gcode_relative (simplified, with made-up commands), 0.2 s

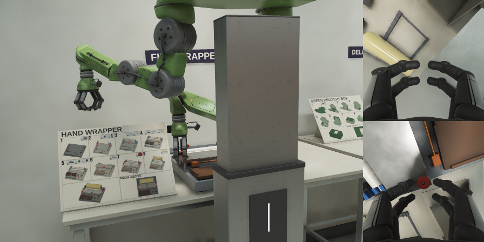R 279 136 111, 0 -2 -100, -94 35 0, 39, tips 18 -27 147, 18 28 146, -18 27 147, -18 -27 147. L 497 493 311, 0 0 -100, -57 82 0, 14, tips 18 15 131, 18 -15 131, -18 -15 130, -18 15 131. Base. Camera -934 522 462, 94 -31 -15, -32 -95 -4

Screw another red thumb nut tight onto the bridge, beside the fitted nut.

T1 G91 G1 X-6.9 Y0.9 Z0.7 A0.1 B0.5 C22.0 S39.6
